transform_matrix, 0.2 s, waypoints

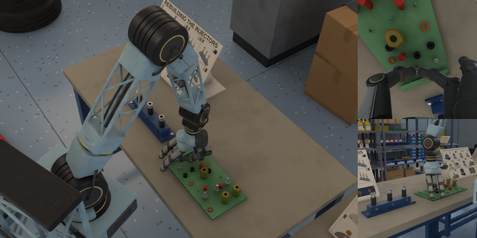R 492 -103 28, -2 2 -100, -68 73 3, 4, tips 0 -16 158, 30 106 170, 0 11 161, -30 106 170. Camera -392 -682 1434, 54 39 -74, 58 -81 0
matrix: -0.731 -0.682 -0.024 0.492 -0.683 0.730 0.020 -0.103 0.004 0.031 -1.000 0.028; gripper: 0.004; thumb: 0.000 -0.016 0.158; index: 0.030 0.106 0.170; middle: 0.000 0.011 0.161; ring: -0.030 0.106 0.170

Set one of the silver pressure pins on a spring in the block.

matrix: -0.737 -0.676 -0.024 0.498 -0.676 0.736 0.019 -0.085 0.005 0.030 -1.000 0.069; gripper: 0.000; thumb: 0.000 -0.009 0.154; index: 0.030 0.099 0.174; middle: 0.000 0.000 0.155; ring: -0.030 0.100 0.174
